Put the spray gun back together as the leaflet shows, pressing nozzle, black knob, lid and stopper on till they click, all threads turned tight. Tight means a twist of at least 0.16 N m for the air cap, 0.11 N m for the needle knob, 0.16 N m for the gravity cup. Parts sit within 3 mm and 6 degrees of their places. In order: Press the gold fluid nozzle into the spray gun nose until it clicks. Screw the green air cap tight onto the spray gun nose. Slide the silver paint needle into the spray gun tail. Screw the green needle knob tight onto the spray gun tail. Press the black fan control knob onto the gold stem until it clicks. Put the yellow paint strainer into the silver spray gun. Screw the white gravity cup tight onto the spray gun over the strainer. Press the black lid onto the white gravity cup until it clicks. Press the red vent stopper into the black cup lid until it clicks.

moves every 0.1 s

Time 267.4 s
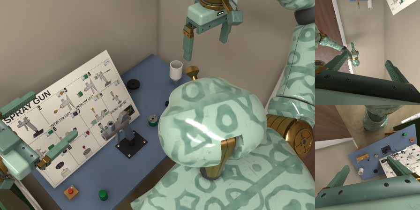C551 R529611390500600500418500443110e593589400 L444609338557507582424467556110e405646234

hold
R498496499499502501500
R494491497498505502500
R487482495496512505500
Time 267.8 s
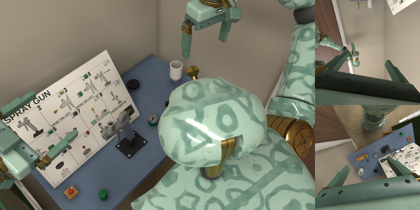C551 R527609389498600498415497447110e592589399 L444609338557507582424467556110e405646234

R480472492494520509500
R475467491491526512500 L501499499
R473466491490528513500
R472469492490529513500
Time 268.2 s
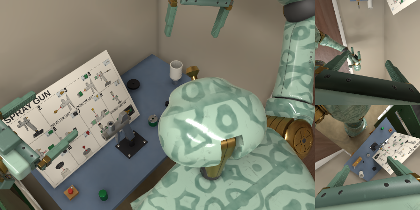C551 R517596386479597490404477483110e585587400 L444609338557507582424467556110e405646234

R471472492490530513500 L500500500
R469480492490528513500
R466490493491525512500
R470497495494517509500
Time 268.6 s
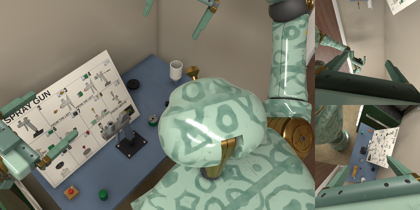C551 R504589383459591489410462523110e578589402 L444609338557507582424467556110e405646234

R479498496
R489497497
R496498498500500500500
hold
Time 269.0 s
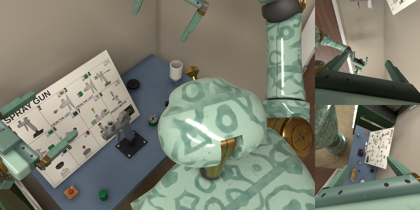C551 R499588382457590489412461526110e574589402 L444609338557507582424467556110e405646234

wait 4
R501499500
hold
hold
hold
B500498504
B499491513
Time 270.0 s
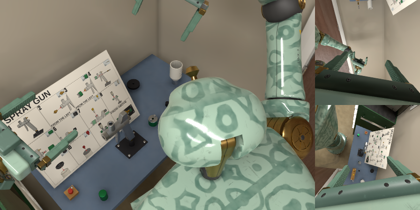C551 R499588382457590489412461525110e574589403 L444609338556507582423467555110e405646234

B499482526
B498473540
B498466552
B498459562
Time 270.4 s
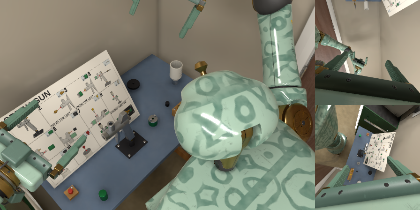C551 R498588383459590484409461514110e570589412 L449609332546507589417467545110e420646226

B499454569
B499450575
B499448578
B498448578
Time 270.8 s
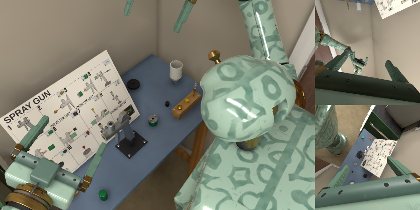C551 R495588385463590475408461494110e559589428 L458609325525507597409467526110e452646215

B498450576
B499453571
B499457564
B498463555
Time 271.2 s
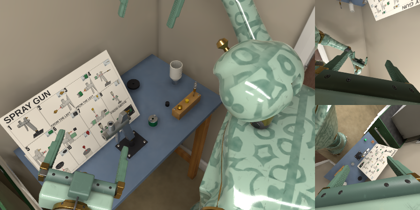C551 R492588387469590468411461476110e546589442 L468609321505507600406467507110e486646211

B498471544
B499480531
B499489517
hold
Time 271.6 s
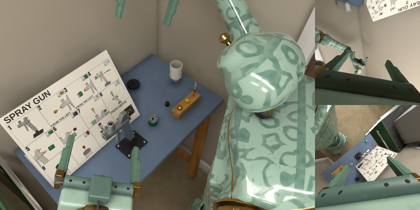C551 R491588387472590466413461469110e538589447 L472609319497507600406467500110e501646211

hold
hold
hold
hold
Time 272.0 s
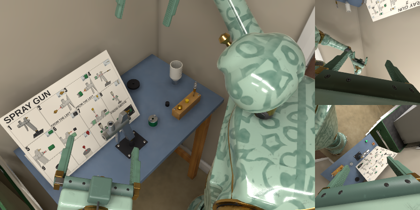C551 R491588387472590466413461469110e538589447 L472609319498507600406467500110e501646211

L502505505500501500460
L504511510499503500460
L506520517499506499460
L508527524498508498463
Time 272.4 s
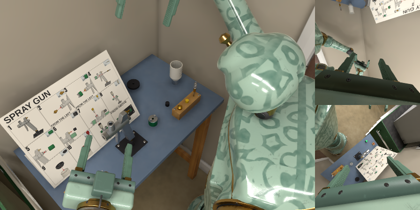C551 R491588387471590466413461469110e538589447 L474615324504508600405468506052e501645212

L510532529498509498500
L512535533497511499500
L514537537496512499500
L515537539494511499500
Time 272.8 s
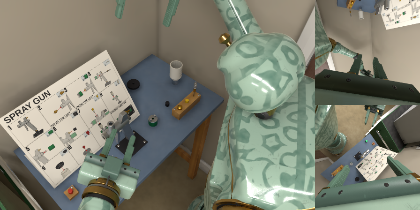C551 R491588387472590466413461469110e538588447 L478630339519512597407471522033e489653221

L515536541493509499500
L516534542492506500500
L515533543490502500500
L515532543488499500500
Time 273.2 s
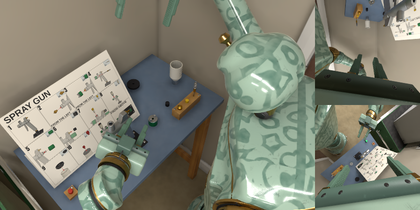C551 R491588387472590466413461469110e538588447 L484645357527524593409475532033e476659237

L516531544486496500500
L517530544485494500500
L518529544485492500500
L519530542485490500500
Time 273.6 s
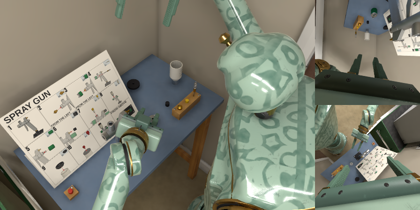C551 R491588387472590466413461469110e538588447 L492658376520543588406482530033e464658258

L521531540484489499500
L522532539484490499500
L524533537485491499500
L525534534486492498500
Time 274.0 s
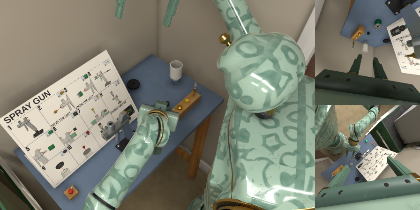C551 R491588387472590466413461469110e538588447 L501672392510561579403489521033e461657285

L526536532487493497500
L526537531488495498500
L526538531489496498500
L525538531491497498500
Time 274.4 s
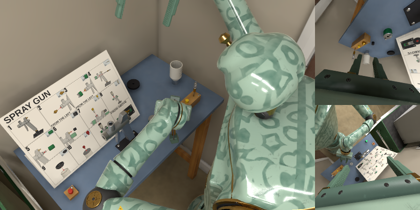C551 R491588387472590466413461469110e538588447 L512688405508573568401496516033e466659307

L522538531492498497500
L519535530494499497500
L514527523496499498500
L509517515497499499500
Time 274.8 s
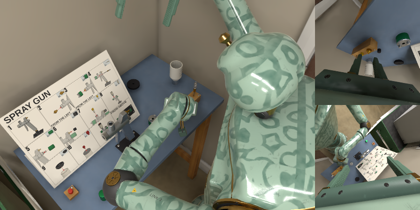C551 R491588387472590466413461469110e538588447 L519702416509579561401499516033e475665320

L504507507
L502501502
hold
hold
L499502503
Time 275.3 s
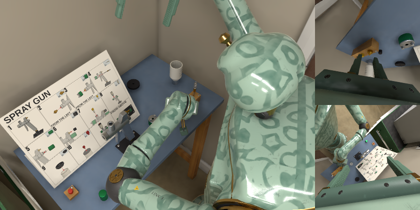C551 R491588387472590466413461469110e538589447 L520703417509579561401500515033e476665322

L498506507
L498513513
L498517517
L499517516
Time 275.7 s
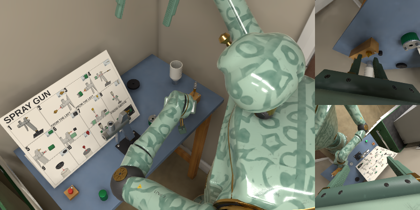C551 R491588387472590466413461469110e538589447 L519708422509579560401500515033e480668325

L501515513
L502510508
L501505504
hold
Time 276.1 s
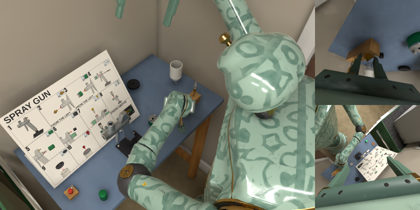C551 R491588387472590466413461469110e538589447 L519713425509579560401500515033e483670327

hold
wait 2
L500499499500500500467
L500498499
hold
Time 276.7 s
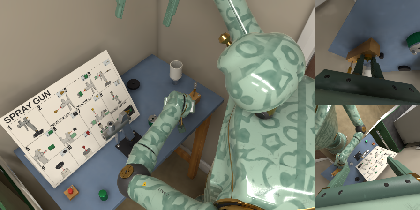C551 R491588387472590466413461469110e538589447 L519713425509579560401500515020e483670327

hold
L501495500
L500490499
L499482496
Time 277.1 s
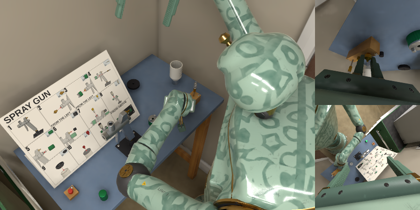C551 R491588387472590466413461469110e538589447 L519711425509579561401500515019e482669327

L497475490
L492471479
L485472468
L478476460500499499500
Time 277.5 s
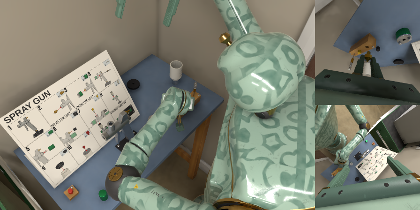C551 R491588387471590466413461469110e538589447 L515699417509579561401500515019e475663321

L472481457500498496500
L469485456501494490500
L467488457501490484500
L466491457502486478500
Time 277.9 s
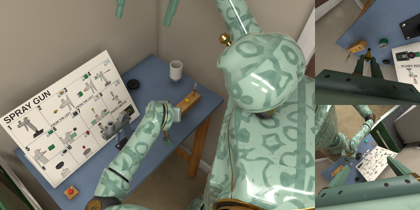C551 R491588387471590466413461469110e538589447 L503692399514576563401513507019e465664300

L465493458502483474500
L465494459503481471500
L464494460503480469500
L463494460503479467500
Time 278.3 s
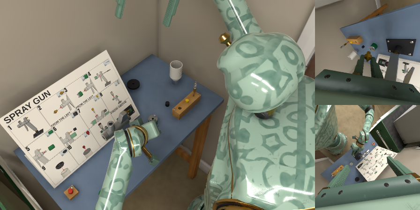C551 R491588387471590466413461469110e538589447 L488690382525565571415550484019e468673274

L462493461504478466500
L461493462504477465500
L460492462504476464500e527515458
L459489463504476464500e526511464
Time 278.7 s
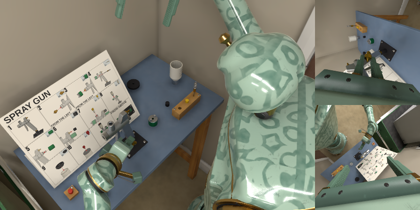C551 R491588387471590466413461469110e538589447 L472686365528547584459585466019e478680253

L460487465504476464500e523507470
L462482474503477465500e517504480
L468480485503479468500
L479485501503484476500
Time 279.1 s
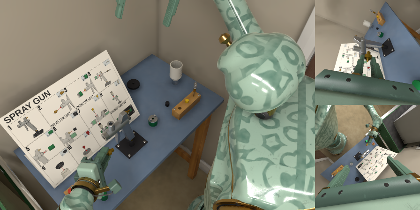C551 R491588387471590466413461469110e538588447 L458680354519532593510594466019e485682244

L490494511502490485500
L497498510501495493500
hold
hold
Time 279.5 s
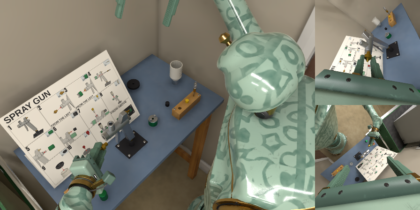C551 R491588387472590466413461469110e538589447 L454678357512526596532590471019e485684246

L501500500
hold
L500501502
L498501503
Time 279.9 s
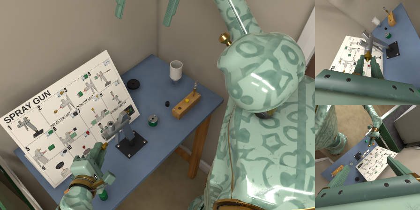C551 R491588387472590466413461469110e538588447 L454678357512526596532590471019e485684247

L495503506
L493506508
L491508510
L490508511
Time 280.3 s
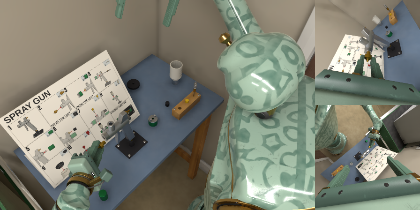C551 R491588387472590466413461469110e538588447 L451681360513526596532590471019e484685250

L492506509
L494505507
L498503506
L502500505
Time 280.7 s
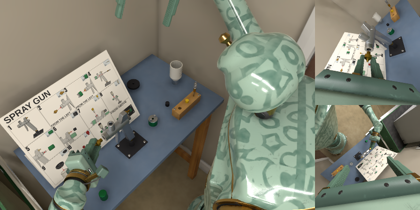C551 R491588387472590466413461469110e538588447 L448683364513526596532590471019e482686254

L505499505
L505499504
L505500504
L504499503
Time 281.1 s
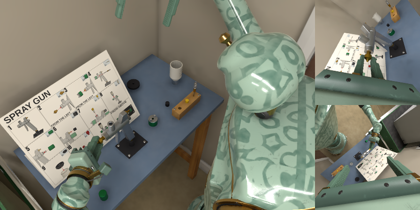C551 R491588387472590466413461469110e538588447 L449683365512526596531590471019e482686255

hold
L503500502
hold
hold
L505499506506501507500
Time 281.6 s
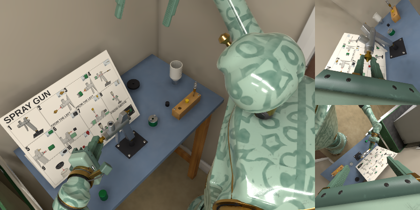C551 R490588387472590466413461469110e538588447 L450683366512526596531591472019e482686255

L507499509513501514500
L508498510518500519500
L508497510519500520500
L509497510518501519500
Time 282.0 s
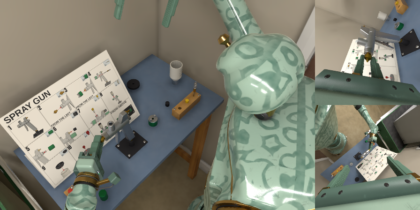C551 R490588386472590466413461469110e538589447 L450683367507504600505600495019e490694257

L509497510515501517500
L509497511512501513500
L509498511507502508500
L509498511502502502500
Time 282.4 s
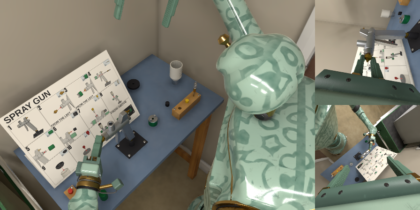C551 R490588386472590466413461469110e538588447 L451682367507492599489599509019e496700261

L509499511497502496500
L509500511491502490500
L509500511486502486500
L509501511483502482500
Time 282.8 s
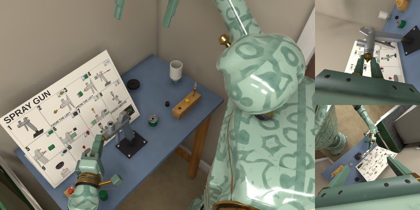C551 R490588386472590466413461469110e538588447 L451683367507505600504600495019e492696258

L509501510482502479500e477481497
L509502509482501479500
L509502509484501482500
L508501509489502489500
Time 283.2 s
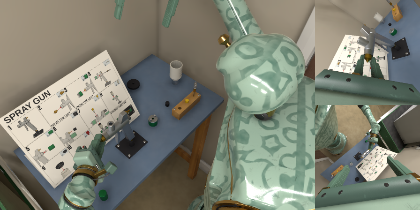C551 R490588386472590466413461469110e538589447 L451683368510525596529592473019e484688256

L508501509495502495500
hold
hold
L506500507
L504500504
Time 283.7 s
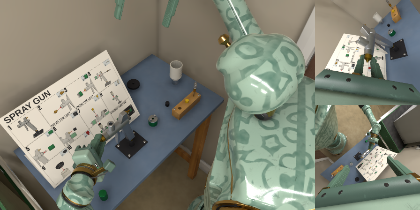C551 R490588386472590466413461469110e538589447 L451683368511526596531591472019e482686256

L502500501
L500500499
L500500499
hold
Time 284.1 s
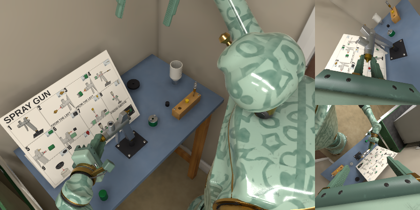C551 R491588387471590466413461469110e539589447 L451683368512526596531591471019e482686256

hold
hold
L500500499500500500514
hold
hold
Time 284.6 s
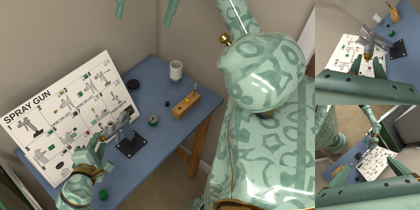C551 R491588387472590466413461469110e538589447 L451683367512526596531591471033e482686256

L500499499
hold
hold
hold
L500499497500500500527
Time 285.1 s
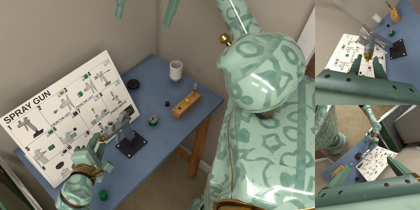C551 R491588387472590466413461469110e538589447 L451683367512526596531590471033e482686255

L499498492
L499496485
L498493478
L497487472499500500500
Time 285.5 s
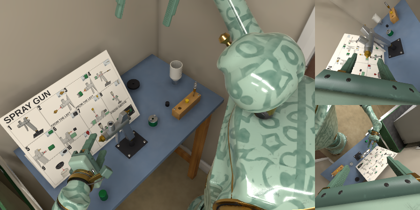C551 R491588387472590466413461469110e538589447 L450681361512526596531591471060e483685251

L499480472499500500500
L507470487498499501500
L517462505497498501500
L525460521496498503500
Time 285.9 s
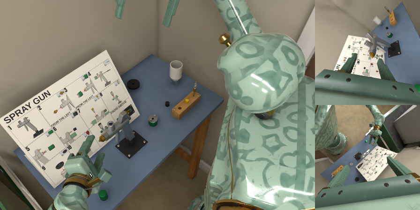C551 R491588387472590466413461469110e538589447 L453670356510529595531590469060e481678245

L529463528496500504500
L532468532496502506500
L533472534495504509500
L534477536494506511500
